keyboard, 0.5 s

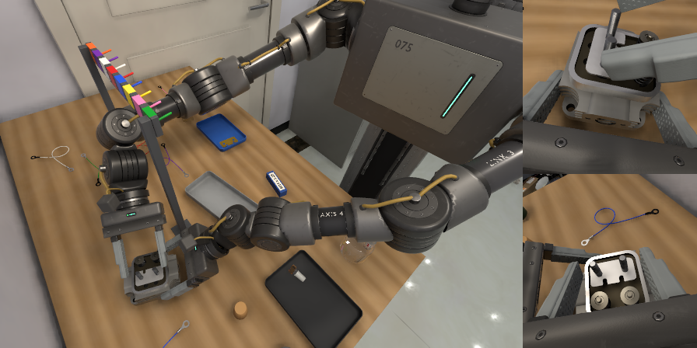R -206 533 196, 26 55 -80, -95 0 -32, 64. L -178 593 207, -80 55 -26, -32 0 95, 94. Base. Camera 622, 5 76 65, 100 -6 0

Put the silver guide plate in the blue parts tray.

R> d5 f13 s10 k2 l1 L> x12
